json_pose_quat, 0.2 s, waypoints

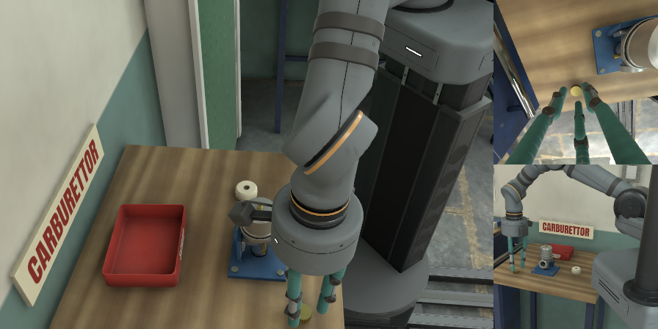R 558 317 38, 0 1 -100, -14 -99 -1, 38. Base. Camera 808 557 619, -40 -61 -68, -83 55 0
{"arm": {"position": [0.558, 0.317, 0.038], "rotation": [0.003, -0.998, 0.070, -0.002], "gripper": 0.038}, "base": [0.000, 0.000, 0.000]}

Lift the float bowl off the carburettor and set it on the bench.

{"arm": {"position": [0.556, 0.310, 0.084], "rotation": [0.003, -0.998, 0.070, 0.000], "gripper": 0.068}}
